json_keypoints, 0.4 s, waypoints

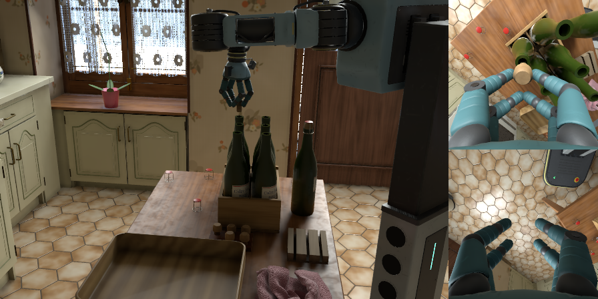R 309 -441 393, 0 0 -100, -10 99 0, 33, tips 19 -25 131, 19 25 131, -19 25 131, -19 -25 131. L 456 186 347, 0 1 -100, -98 -18 0, 21, tips 18 18 130, 19 -19 131, -19 -6 126, -19 7 126. Base. Camera -685 1125 724, 74 -58 -34, -61 -79 1
{"right": {"points": [308.3, -441.3, 512.7, 311.3, -467.7, 392.6, 305.8, -414.7, 392.7], "thumb": [18.8, -24.6, 131.1], "index": [18.6, 24.9, 131.0], "middle": [-18.6, 24.7, 131.0], "ring": [-18.6, -24.8, 130.9]}, "left": {"points": [456.9, 185.4, 467.4, 436.4, 182.5, 347.5, 476.4, 189.9, 347.4], "thumb": [18.5, 17.8, 130.2], "index": [18.6, -19.1, 130.7], "middle": [-18.6, -5.6, 126.1], "ring": [-18.6, 6.6, 125.9]}, "base": [0.0, 0.0, 0.000]}

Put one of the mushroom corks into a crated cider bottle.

{"right": {"points": [307.9, -440.5, 512.9, 310.8, -467.1, 393.0, 305.7, -414.5, 392.8], "thumb": [18.9, -25.4, 131.2], "index": [18.6, 25.2, 130.8], "middle": [-18.6, 25.3, 130.6], "ring": [-18.6, -25.3, 130.9]}, "left": {"points": [458.2, 182.8, 461.4, 446.2, 180.6, 341.4, 470.6, 185.1, 341.4], "thumb": [18.5, 5.6, 126.0], "index": [18.6, 2.9, 121.6], "middle": [-18.6, 0.4, 123.2], "ring": [-18.6, 1.2, 123.1]}, "base": [-0.2, 0.0, -0.001]}
